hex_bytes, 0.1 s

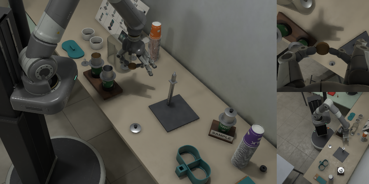R 30 1040 1173, 1 100 1, 96 0 -27, 37, tips 0 -32 158, 30 110 169, 0 28 160, -30 105 171. Base. Camera 1217, 4 73 69, 100 -6 0

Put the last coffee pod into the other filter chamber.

78B6FF7B57F47FD87DDB0800800800800800800800800800800800800800800800
